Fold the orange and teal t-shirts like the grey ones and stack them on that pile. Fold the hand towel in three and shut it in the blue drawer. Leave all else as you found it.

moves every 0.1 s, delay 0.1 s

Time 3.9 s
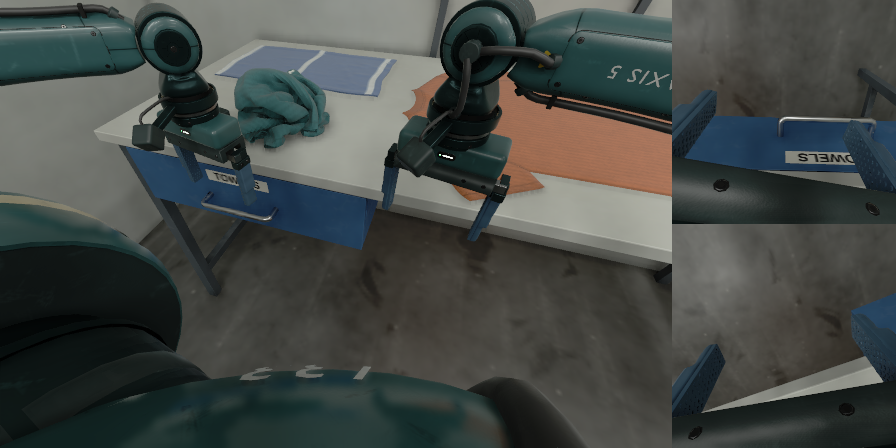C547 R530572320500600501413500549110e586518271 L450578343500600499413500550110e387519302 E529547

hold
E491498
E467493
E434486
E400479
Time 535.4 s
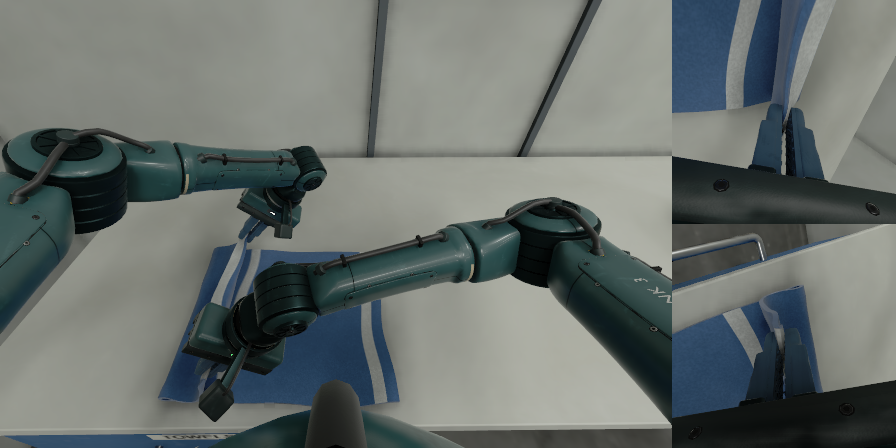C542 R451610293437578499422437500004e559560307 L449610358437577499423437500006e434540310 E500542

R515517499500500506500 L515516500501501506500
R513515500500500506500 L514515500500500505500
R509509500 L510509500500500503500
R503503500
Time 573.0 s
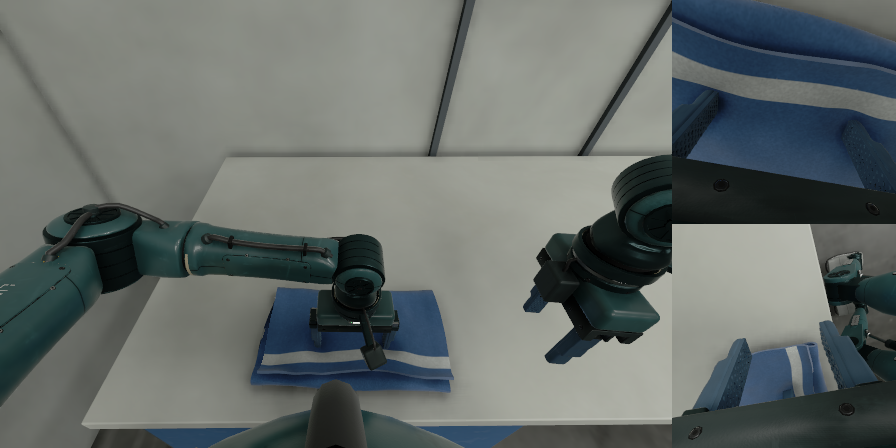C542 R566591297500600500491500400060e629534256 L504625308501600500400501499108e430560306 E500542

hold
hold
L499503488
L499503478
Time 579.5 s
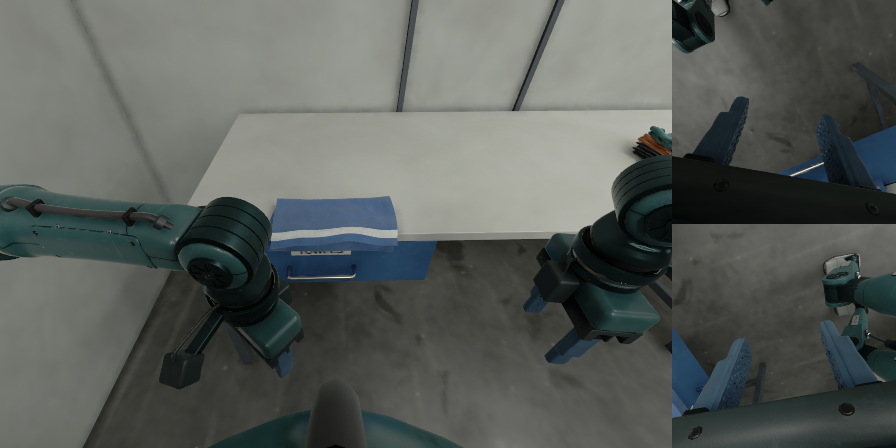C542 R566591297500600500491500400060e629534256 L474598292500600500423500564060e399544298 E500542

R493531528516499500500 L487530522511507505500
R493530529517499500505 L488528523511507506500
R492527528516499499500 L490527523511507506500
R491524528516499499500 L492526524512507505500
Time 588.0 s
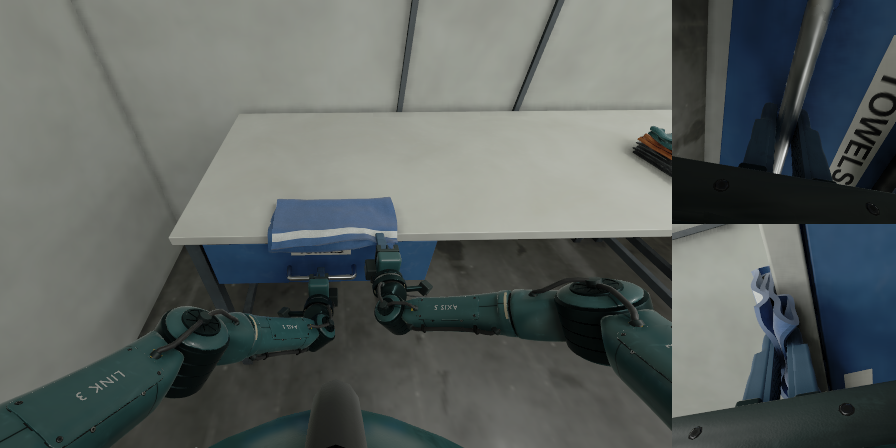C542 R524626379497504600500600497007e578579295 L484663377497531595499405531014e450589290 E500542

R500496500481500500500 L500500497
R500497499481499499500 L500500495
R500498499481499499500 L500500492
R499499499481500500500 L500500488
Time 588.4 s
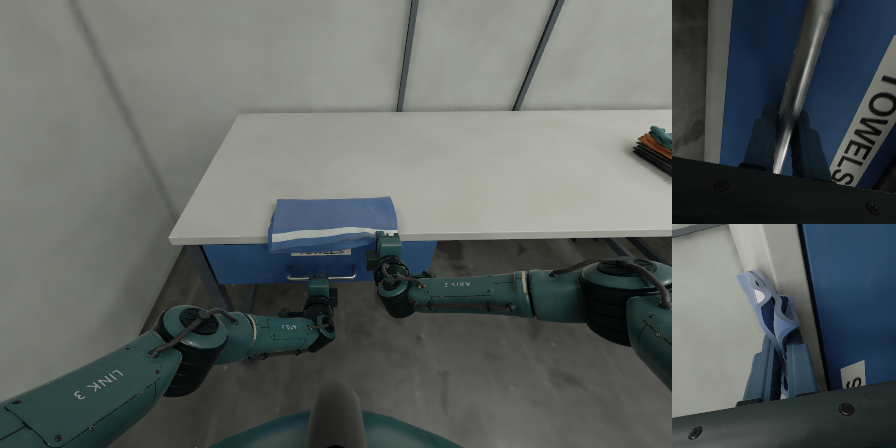C542 R525625379498528596501596472007e583571297 L484662376497531595499405531014e449589290 E500542

R499499499481500500500 L500500486
R500499499483500499500 L500500487
R500499499489500500500 L500500492
hold
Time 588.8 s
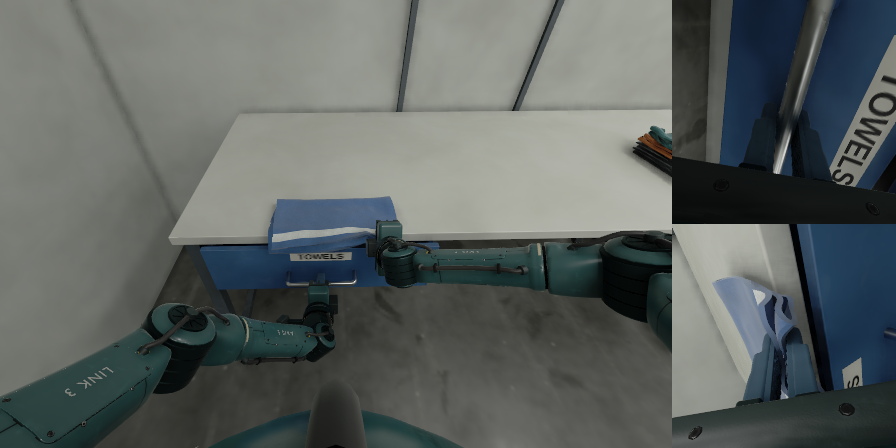C542 R525624379498552585502585448007e585563300 L484662371497531595499405531014e445589291 E500542

hold
hold
hold
L500501488498500500500e492496504
Re499496502 L500501475496500500500e485494506
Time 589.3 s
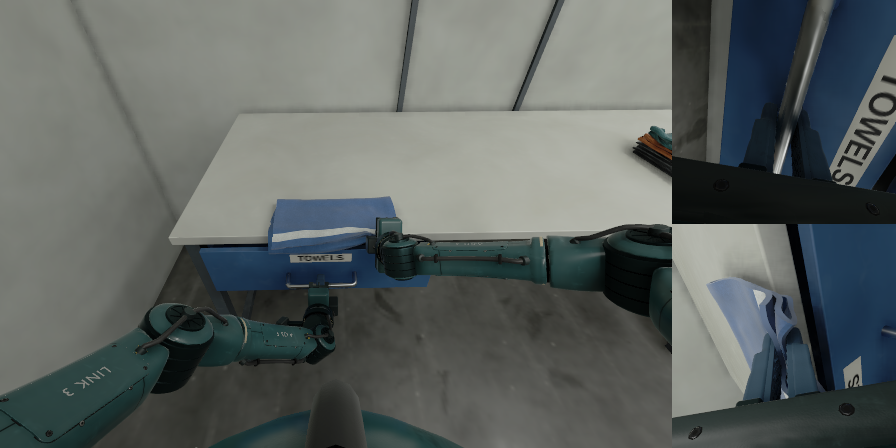C542 R525624379498555583501583445007e585562300 L484662371497531595499405531014e445589291 E500542

L500501468495500500500
L499502469495500500500
R500500499 L499502471495500500500
L499502471494500500500
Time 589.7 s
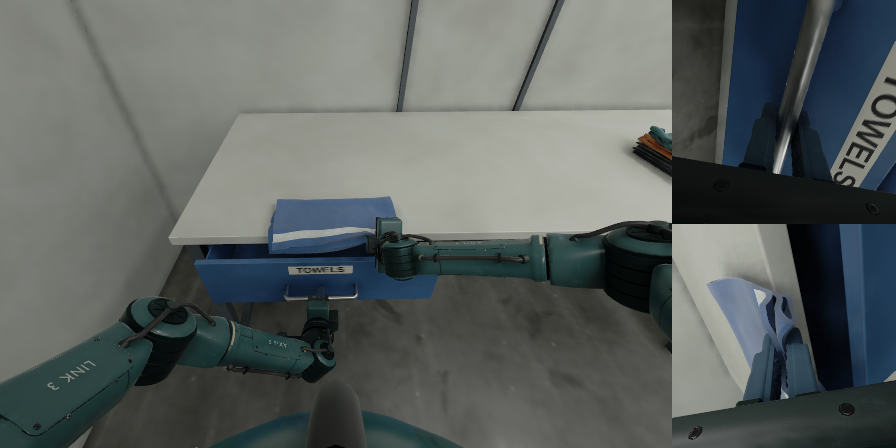C542 R525624379498555583501583445007e585561300 L485662359498536593499407536014e438587293 E500542

L499502471493500500500e488497502
L498502471493500500500e490497502
L498502470494500500500e490499500
L498502470494500500500e491500498
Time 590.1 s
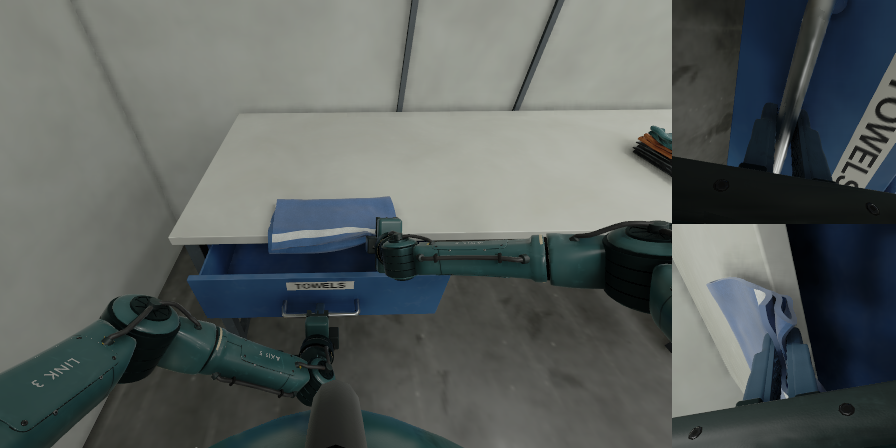C542 R524624378498555583501583445007e585561300 L485663347498544590498410544014e433586293 E500542

L498503470493500500500e491500498
L498503470493499500500
L497503470493499501500
L497503472493499501500
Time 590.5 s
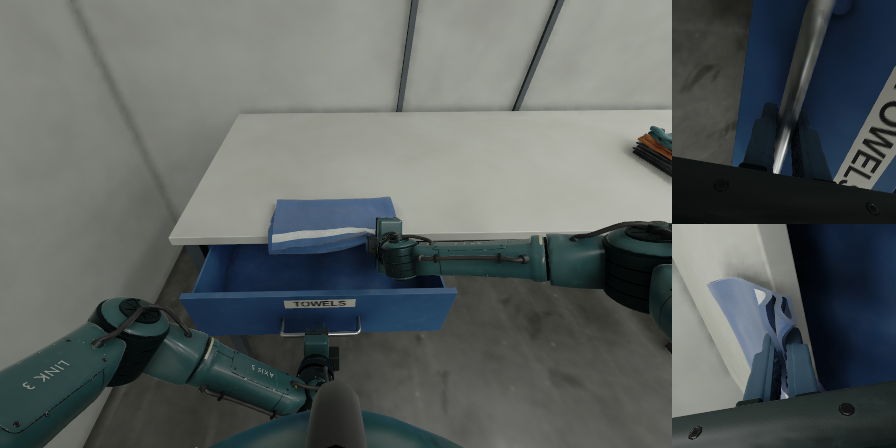C542 R525624379498555583501583445007e585561300 L486663334498551586498414551014e430587292 E500542

L497503482
hold
L496502499
hold
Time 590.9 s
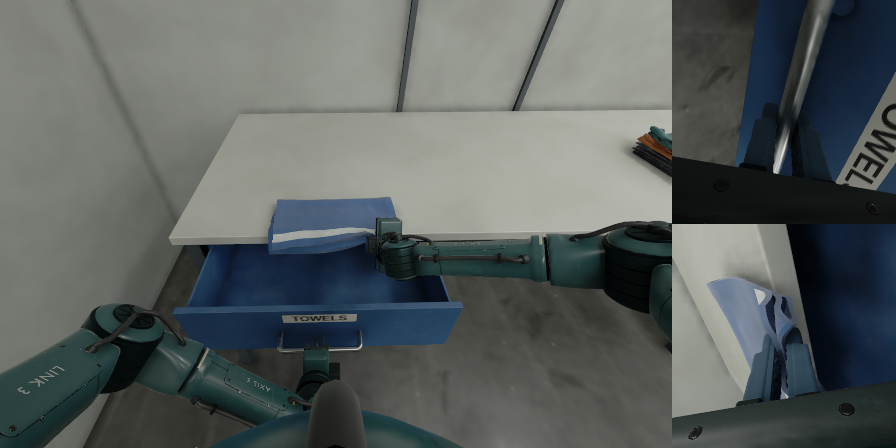C542 R524624379498555583501583445007e585561300 L486663326498555583498417555014e428588291 E500542

hold
L497502492497500501500
L498502484495500500500e498499501
L499502478494500500500
L499502478494499501500
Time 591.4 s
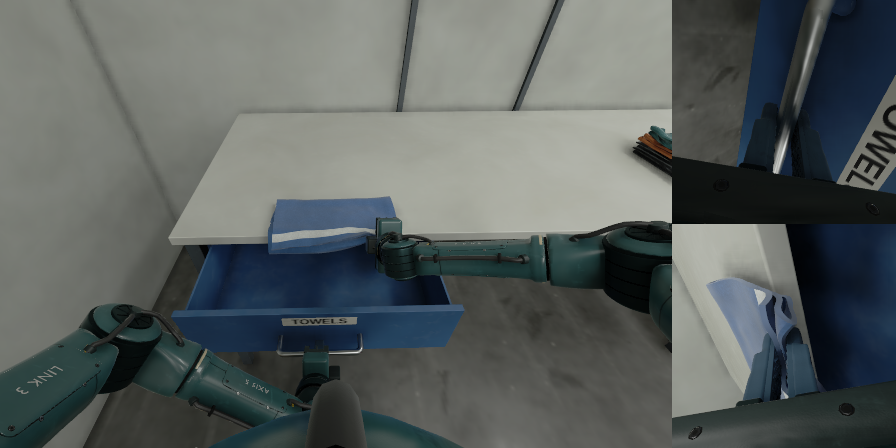C542 R524624378498555583501583445007e585561300 L486663323498557582498418557014e428588291 E500542

L500501479494499501500
L500501480494500501500
L501501482495500500500
L500501484496500500500
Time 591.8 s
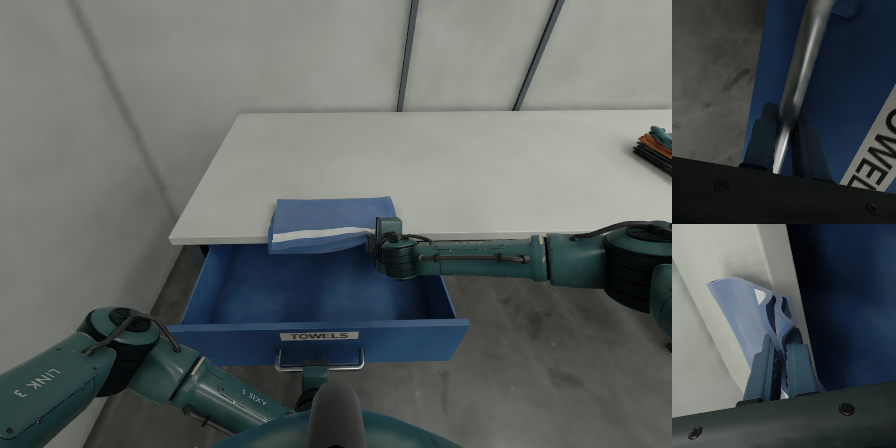C542 R525624378498555583501583445007e585561300 L486663315498563577498423563014e427589290 E500542

L500501485496500500500
L500501485495500500500
L500501485495500500500e500499501
L500500485495500500500
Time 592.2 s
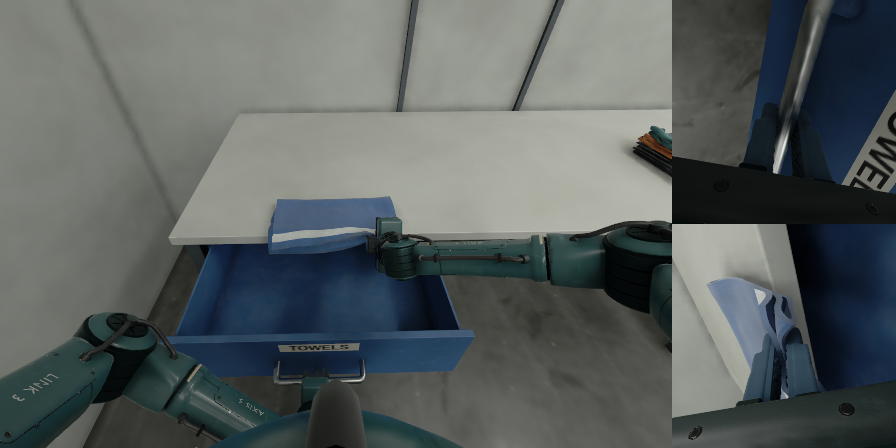C542 R525624379498555583501583445007e585561300 L487663309498567574498426567014e426590289 E500542

L500500485496500500500
L500500486496500500500
L500500491
L500500496
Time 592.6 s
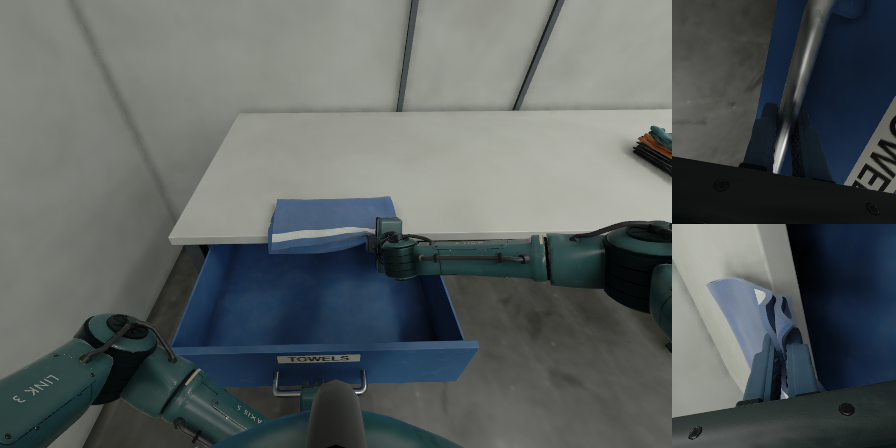C542 R525624378498555583501583445007e585561300 L487663303498571570498430571014e426590288 E500542

hold
hold
L500500493497500501500
L500501487494500501500
L500501483493500500500
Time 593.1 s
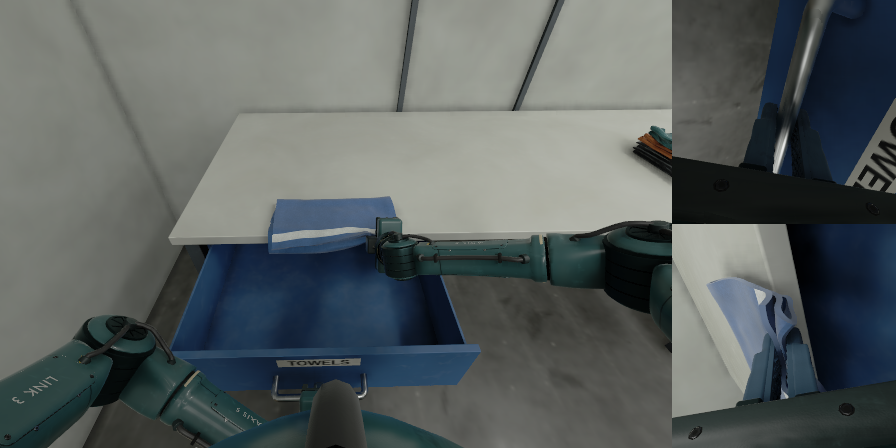C542 R525624378498555583501583445007e585561300 L487663301498573568498432573014e426590288 E500542

L500501484494500500500
L500501484494500500500
L500501485494500501500
L500501490495501501500
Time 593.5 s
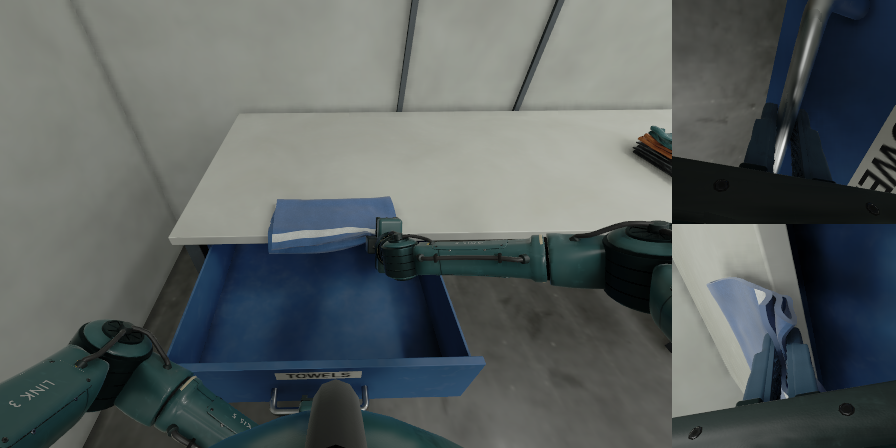C542 R525624378498555583501583445007e585561300 L487664295498578562497437578014e425591287 E500542

hold
hold
L499500499499500500510
L499500499499500500507
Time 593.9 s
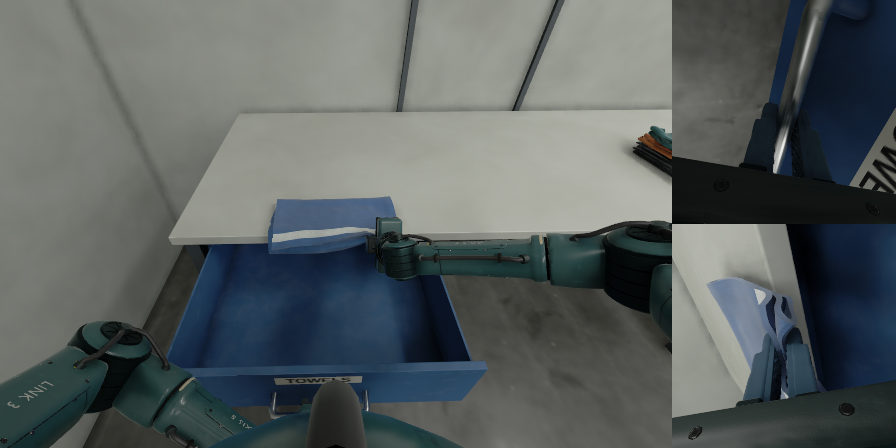C542 R525624379498555583501583445007e585561300 L487664293499580560497440580014e424592287 E500542

hold
hold
L501501501500500500519
hold
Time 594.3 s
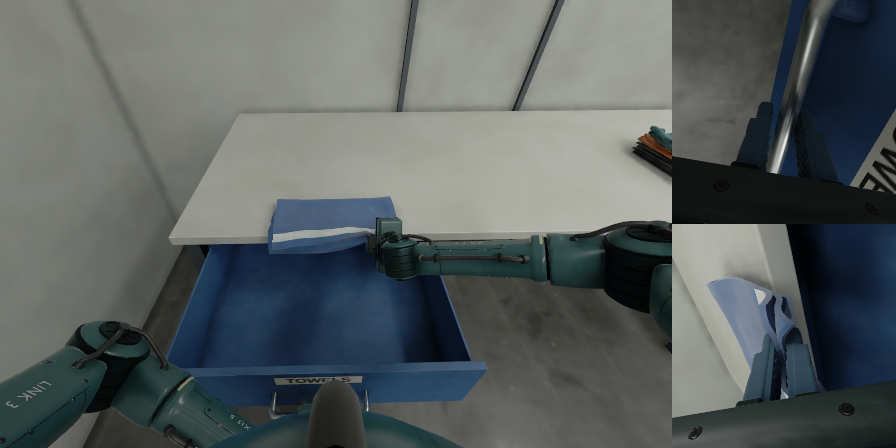C542 R525624379498555583501583445007e585561300 L487664293499580560497440580021e424591287 E500542

hold
hold
L500498499
L498488492497500500500e497494505
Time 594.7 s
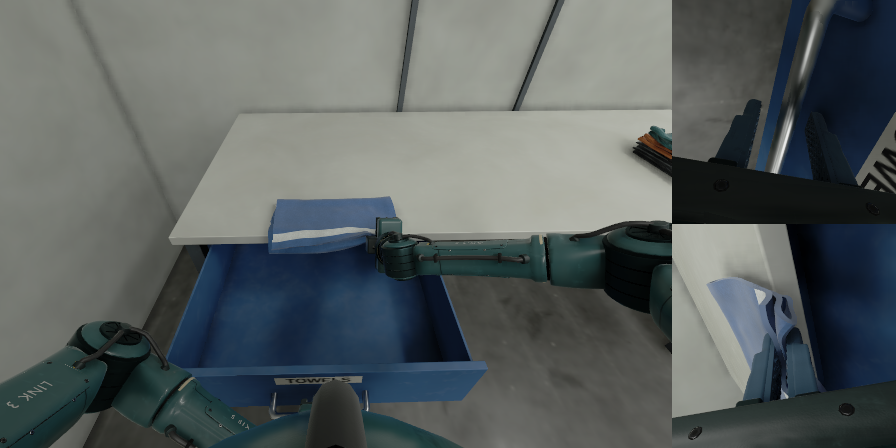C542 R525624379498555583501583445007e585561300 L487664293499580560497440580040e424592287 E500542

L495477485493500500504
L494472482492500501500
L493472484492500501505
L490472491493500500500
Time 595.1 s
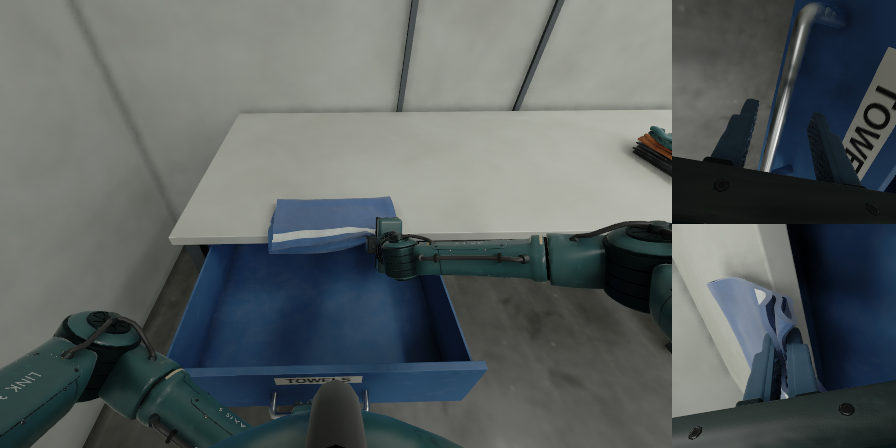C542 R525624379498555583501583445007e585561300 L486654286499585552498448585046e422589289 E500542

L486472499494500500500e481482508
L484471503494500500500e480479508
L484471503494500500504e479478506
L484471502493500500500
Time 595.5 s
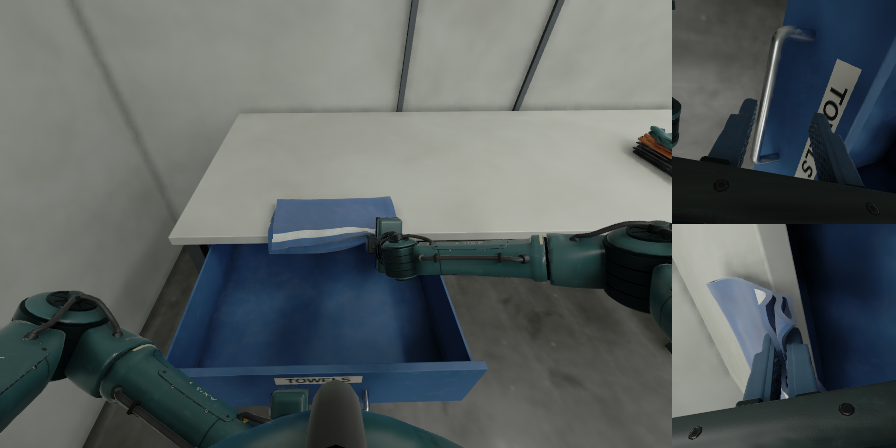C542 R525624379498555583501583445007e585561300 L480641286499590544498456590050e414582291 E500542

L484471504494500501505
L483471513499500501500
L482471522505499501505
L482471527507499500500
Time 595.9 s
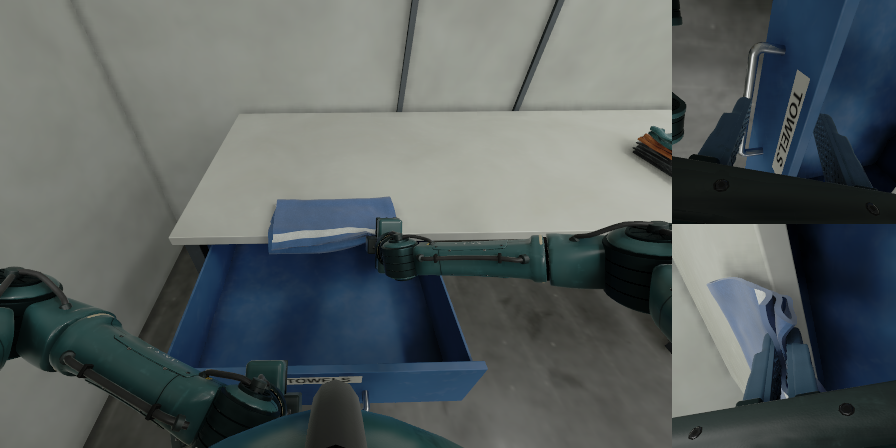C542 R525624379498555583501583445007e585561300 L473628290499592540498460592059e404572292 E500542

L483474528508500500503
L488484533511500501500
L494494538514500501503
L498499540515500500500e498494501
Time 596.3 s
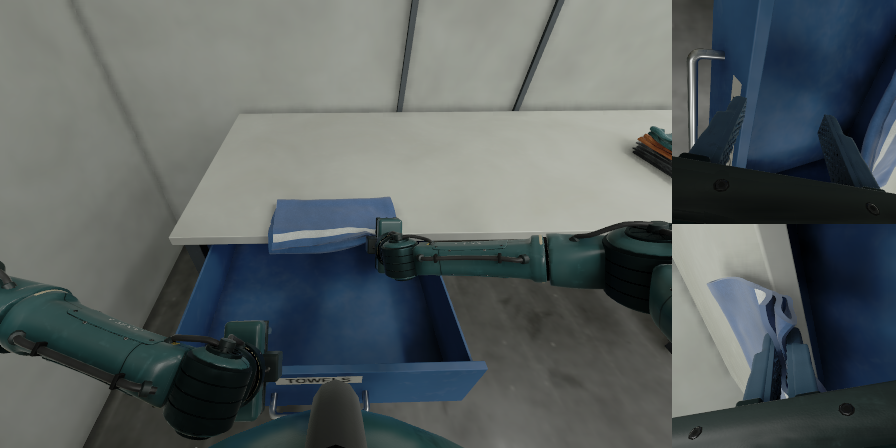C542 R525624379498555583501583445007e585561300 L467620303498585553498447585066e396563291 E500542

L498500540516500500504
L498499540516500500500
L498500539515500500500
L498503538513500500500
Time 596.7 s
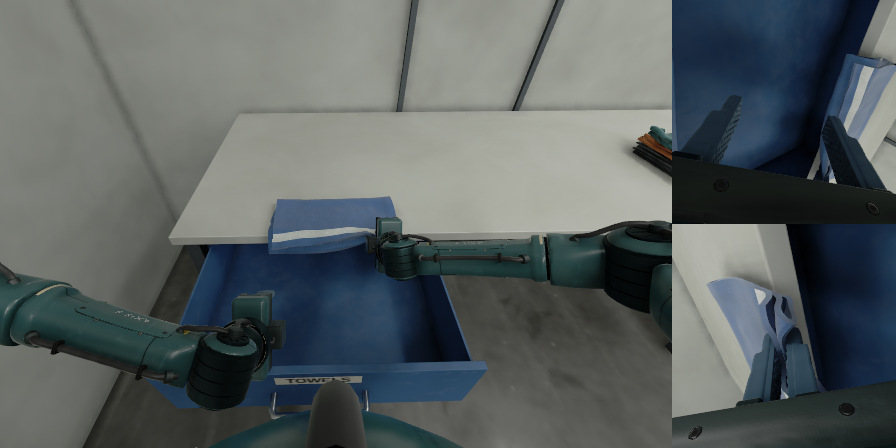C542 R525624379498555583501583445007e585561300 L466619321498571571498429571070e395561291 E500542

L500507536512500500504
L501509536511500500500e508504504
L502510536511501500500e510504505
L502509536511501500500e510506504
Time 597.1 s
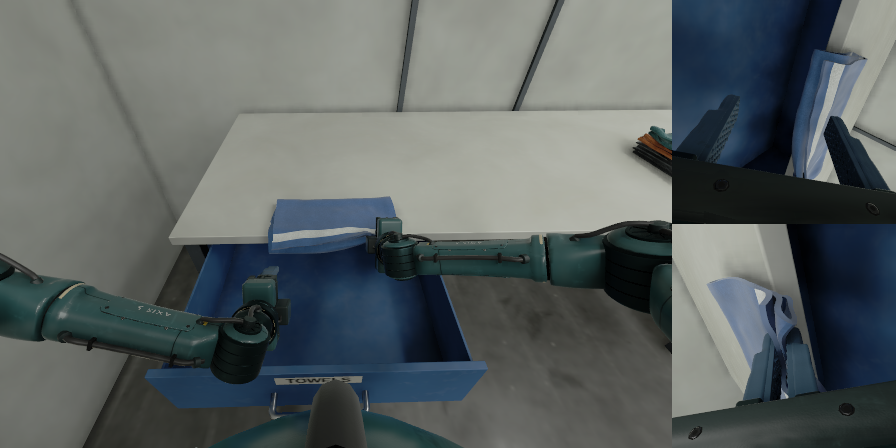C542 R525624379498555583501583445007e585561300 L465623337498557582498418557074e397563292 E500542

L501510535511500500506e511508504
L502513539514500500500e516513504
L503516540516501500500e519518503
L502511525511501500500e514513502
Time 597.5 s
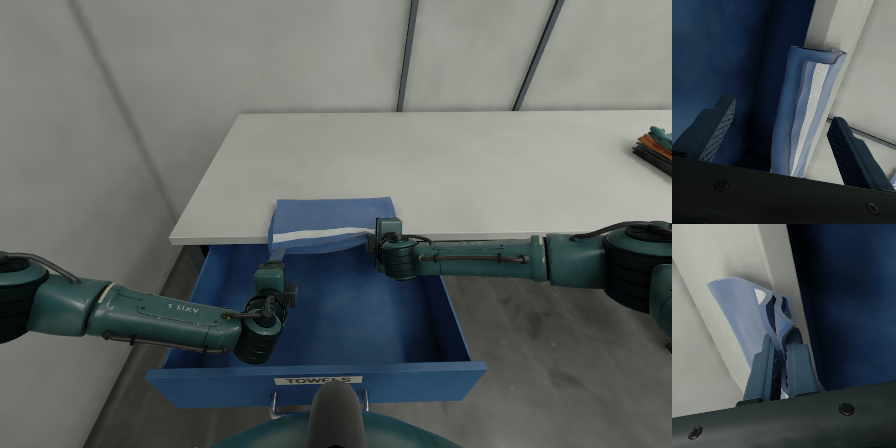C542 R525624379498555583501583445007e585561300 L465628354497540592499408540080e402567294 E500542

L501504508
hold
R500500500
L500501502501500500500
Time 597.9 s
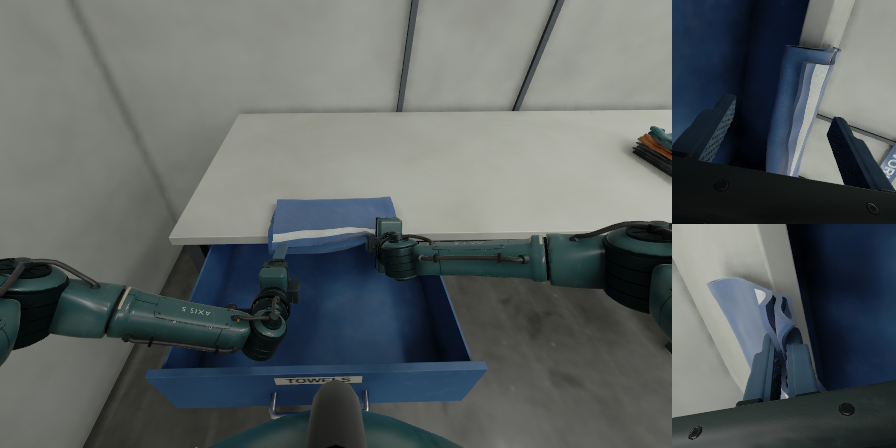C542 R525624379498555583501583445007e585561300 L466630358498534594499406534080e406570294 E500542

L500502510507499500500
L500502518513500500500
L501502522515500500500
L501503521515500500497
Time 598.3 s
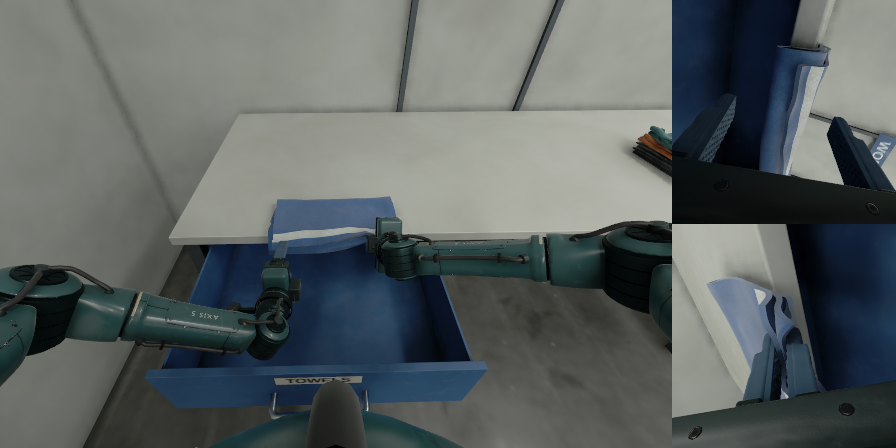C542 R525624379498555583501583445007e585561300 L465631363497522598500402522080e409573294 E500542

L501501520513500500500
L500500520510501500500
L500500520509501500497
L500500520509500500495
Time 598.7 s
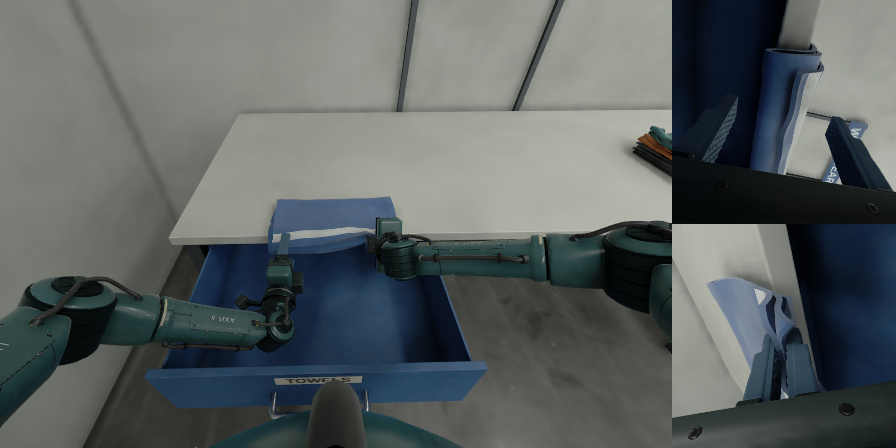C542 R525624379498555583501583445007e585561300 L465631373497504600500400504074e416578294 E500542

L500499520508500500500
L500500518507500500492
L500499511505500500500
L500499503502500500492
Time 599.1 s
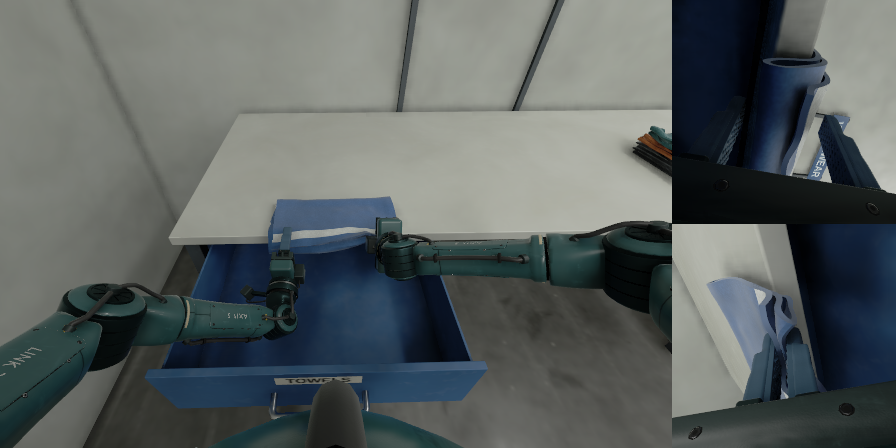C542 R525624379498555583501583445007e585561300 L465631381497492600500400492064e424582294 E500542

L500498499e500496503
L500498498499500500495
L500498497
L499499495499500500496
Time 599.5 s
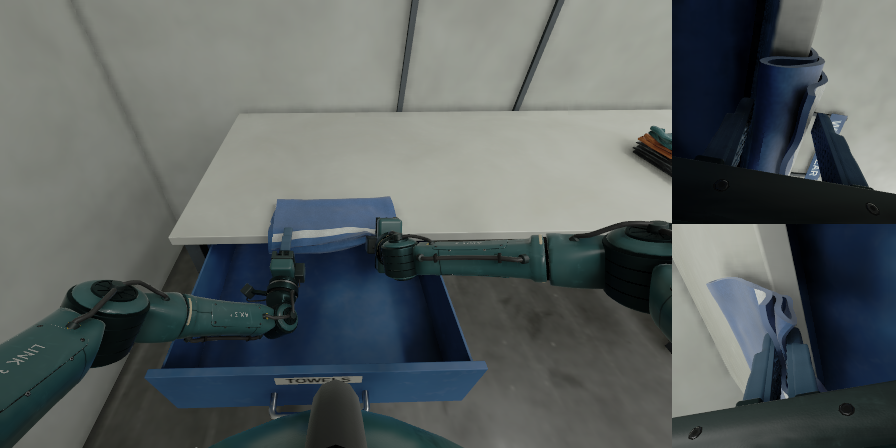C542 R524624379498555583501583445007e585561300 L465630380497492600500400492051e425581295 E500542

L500498495498500500500
L500498495498500500495
L500499495
L500499494499500500495
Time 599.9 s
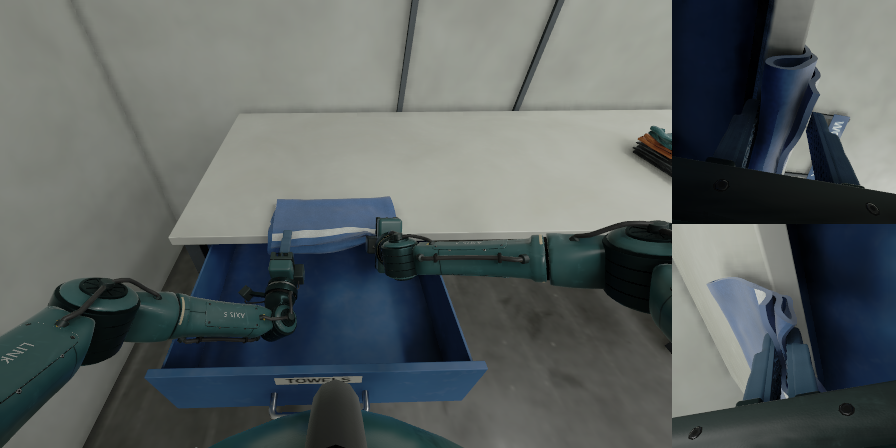C542 R525624379498555583501583445007e585561300 L465630378498494600500400494042e422580295 E500542

L500498496498500500500
L499497498498500500496
L500497499498500500500
L500497499498500500495
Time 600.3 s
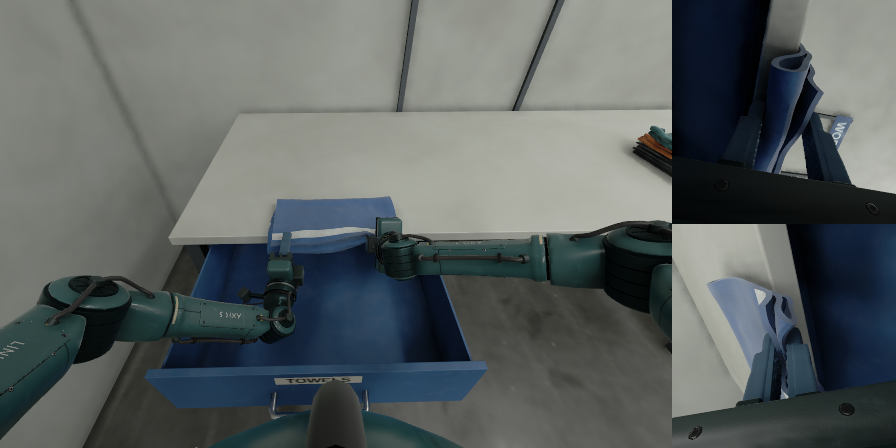C542 R525624379498555583501583445007e585561300 L465629377498497600500400497033e420579295 E500542

L500497499497500500500
L499498499497500500495
L500498499
L500498500500500500496
